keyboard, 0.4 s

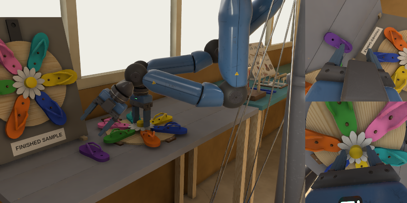R -50 420 1198, 0 100 0, -66 0 75, 60. L -201 340 947, -66 75 -1, -74 -65 17, 69. Base. Camera 461, 0 27 96, 100 1 0

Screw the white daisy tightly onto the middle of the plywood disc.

R> d7 r22 w1 j2
